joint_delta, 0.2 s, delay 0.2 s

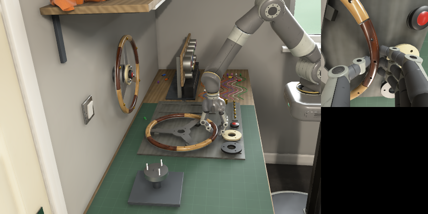R joints -28 35 -23 120 15 40 157, 497 64 48, -7 0 -100, -100 0 7, 18, tips 0 -21 176, 30 18 178, 0 20 178, -30 19 178. Torso joints 812. Base. Camera 473 1546 879, 18 -89 -43, -98 -17 -6

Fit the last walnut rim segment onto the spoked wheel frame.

R499498499500498503500503t500498500i500503500m500502500r500503500
